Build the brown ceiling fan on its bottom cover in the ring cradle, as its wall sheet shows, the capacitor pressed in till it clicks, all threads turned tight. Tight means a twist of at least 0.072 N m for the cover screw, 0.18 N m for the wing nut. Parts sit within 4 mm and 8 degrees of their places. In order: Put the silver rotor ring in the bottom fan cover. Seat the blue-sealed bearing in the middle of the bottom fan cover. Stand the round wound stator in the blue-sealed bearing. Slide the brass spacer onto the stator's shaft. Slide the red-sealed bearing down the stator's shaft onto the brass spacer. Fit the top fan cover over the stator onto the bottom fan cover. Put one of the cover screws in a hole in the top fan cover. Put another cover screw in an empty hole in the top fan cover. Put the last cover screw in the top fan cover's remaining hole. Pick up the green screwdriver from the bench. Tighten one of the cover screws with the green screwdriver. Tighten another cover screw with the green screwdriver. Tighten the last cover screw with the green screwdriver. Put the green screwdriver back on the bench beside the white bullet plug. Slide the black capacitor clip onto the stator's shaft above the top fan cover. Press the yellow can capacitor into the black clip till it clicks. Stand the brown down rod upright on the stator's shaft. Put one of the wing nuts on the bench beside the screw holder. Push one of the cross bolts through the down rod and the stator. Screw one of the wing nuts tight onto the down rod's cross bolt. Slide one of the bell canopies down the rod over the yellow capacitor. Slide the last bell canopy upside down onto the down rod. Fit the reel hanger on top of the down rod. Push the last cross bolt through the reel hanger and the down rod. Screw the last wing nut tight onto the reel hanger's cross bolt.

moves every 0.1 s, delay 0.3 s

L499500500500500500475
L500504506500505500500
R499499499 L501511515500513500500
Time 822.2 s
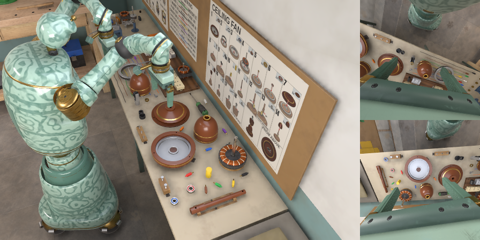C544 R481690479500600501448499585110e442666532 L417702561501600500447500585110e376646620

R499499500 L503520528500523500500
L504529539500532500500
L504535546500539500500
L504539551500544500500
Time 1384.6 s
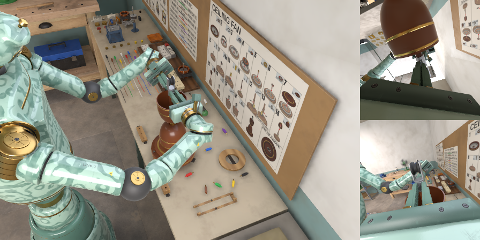C544 R493680475458498591591500542010e467677373 L487682486538500407572437529002e405702503

L500502500521500450500e500500501
L500501500521499449500
L500501500521499449500
L500500500521500450500
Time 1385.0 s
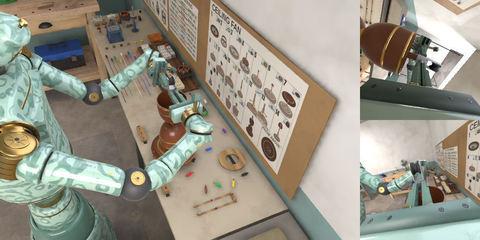C544 R493680475458498591591500542010e467678373 L487683486537499407509401504002e407701499

L500500501519500454500
L500499501516500460500e508491489
L500498501513500466500e517480476
L500499500510500473500e520473471
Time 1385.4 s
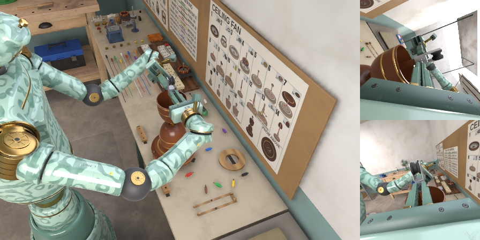C544 R493680475458497591591500542010e467678373 L487683486538500407442422476002e408701496

L500500499506500485500
hold
hold
hold
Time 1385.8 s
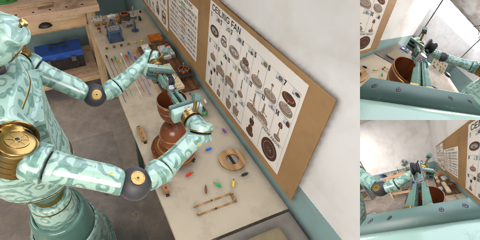C544 R493680475458497590591500542010e467678373 L487683486537500407412469464002e414692487

hold
hold
L500499500
L500499500500500500536
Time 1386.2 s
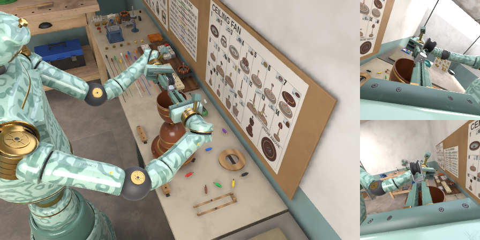C544 R493680475457497590590500543010e467678373 L487683486537500407411471464002e414692487

hold
hold
hold
hold
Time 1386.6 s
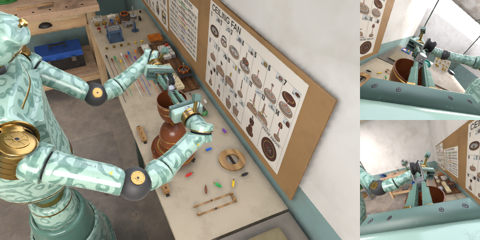C544 R493680475457497590590500543010e467677373 L487683486537500407411471464038e415692487

hold
L499500500498500504500
L499499500491500522500e493511509
L499499500484500540500e486521522
L499499501480500549500e480524531
L499500501479500550500
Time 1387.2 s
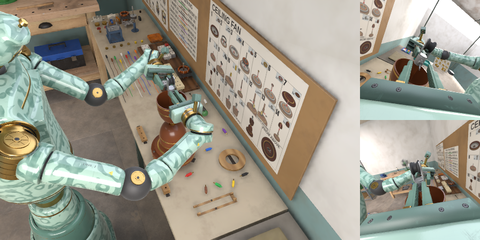C544 R493680475457498590590500543010e467677373 L487683486537500407412468465038e414692487

L499500500479500550500
L499500499479500551500
L499499500479500551500
L499499501480500550500
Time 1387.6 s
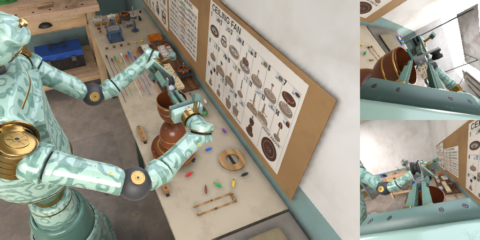C544 R493680475457498590590500543010e467677373 L487683486537501407450416480038e408700497

L499498501480500550500
L500499500480500550500
L500499500479500550500e496501511
L500499500479500550500
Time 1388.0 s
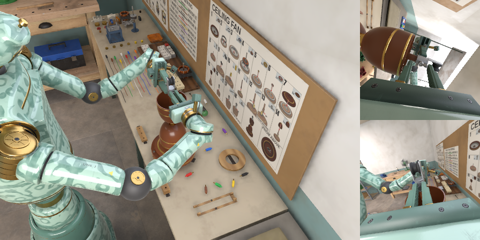C544 R493680475457498590590500543010e467677373 L487683486537500407521403508038e405702503

L500499500480501550500
L500499501480501550500
L500500501480500550500
L500500500480500551500e496500511
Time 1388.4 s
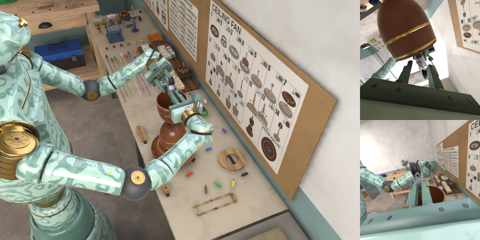C544 R493680475457498590590500543010e467677373 L487683486538500407578447532038e403703508

L500500500479500551500e498500507
L500499500479500550500
L500500500480501550500
L499500501480501550500
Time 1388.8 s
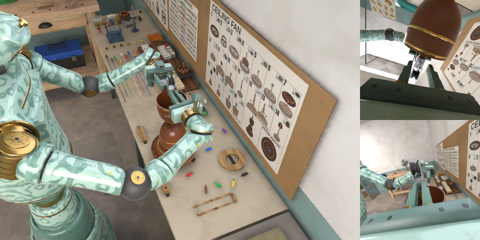C544 R493680475457497590590500543010e467677373 L487683486537501407590522537038e401703514

L499500501480500550500e496497512
L499500500480500550500
L500500499479500550500
L500501500479500550500
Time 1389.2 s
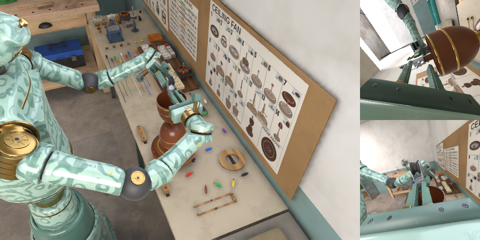C544 R493680475457497590590500543010e467678373 L487683487537500407549585520038e399701519

L499500500480501550500
L499499500480501550500
L499500500480500551500
L499500500480500551500
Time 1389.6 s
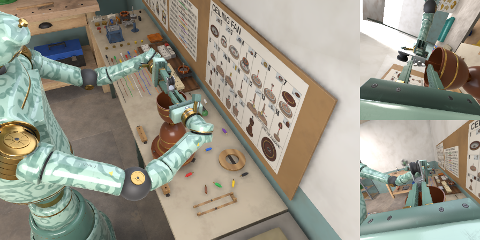C544 R493680475457497590590500543010e467677373 L487683487538500407479598492038e397700524

L499500500480500550500
L499500500480500550500
L499499500480500550500e498496506
L499500500482500546500
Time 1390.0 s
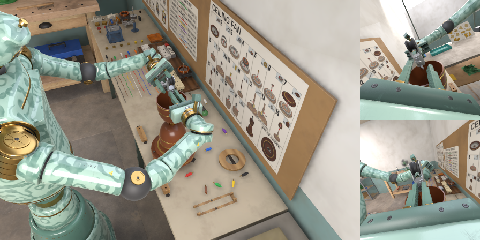C544 R493680475457497590590500543010e467678373 L487683487537500407421553469038e396696531

L499500499488500528500
hold
hold
L499500500500500500462
